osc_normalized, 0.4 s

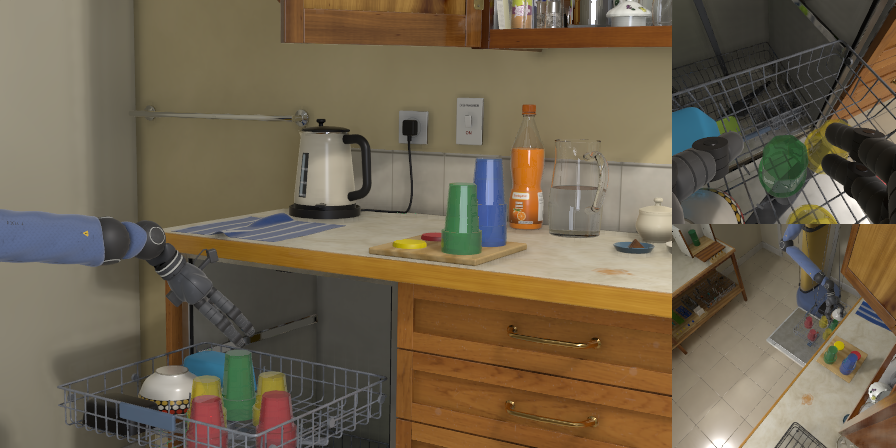R 588 -515 183, 63 -24 -74, -35 -94 0, 71, tips 0 -47 176, 15 46 178, -15 46 178. Base. Camera -792 -2106 694, 72 68 -14, 69 -73 1

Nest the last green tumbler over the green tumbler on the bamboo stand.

[-0.003, 0.003, -0.052, -0.004, 0.000, -0.002, 0.06, 0.000, 0.000, 0.000, 0.000, 0.000, 0.000, 0.000, 0.000, 0.000, 0.000, 0.000, 0.000]
